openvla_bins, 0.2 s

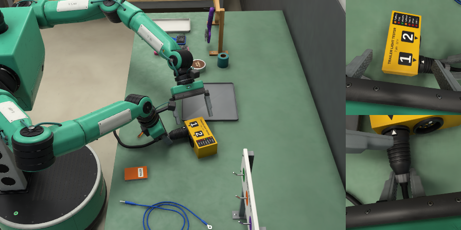R -20 84 1434, 44 54 71, 32 65 -69, 23. L 75 8 1425, 24 97 1, -95 23 -19, 110. Camera 1075, -3 -72 -70

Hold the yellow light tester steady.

128 128 128 128 128 128 0 129 129 127 128 127 128 255
